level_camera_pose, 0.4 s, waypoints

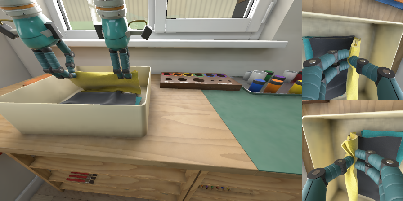R -81 102 328, 0 94 34, 1 34 -94, 0, tips 0 -6 142, 12 12 146, -12 11 145. L -264 101 330, 0 94 34, 1 -34 94, 0, tips 0 2 141, 12 -13 144, -12 -12 145. Base. Head 0 33. Camera 215, 0 55 84, 100 0 0
R480526332500594534501534406000t500500500i500500500m500500500 L434525332500594534501466594000t500500500i500500500m500500500 B500500500 E500500

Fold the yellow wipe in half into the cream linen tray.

R480530327500594534501534406000t500523485i500477488m500481490 L434530327t500478485i500515494m500522489
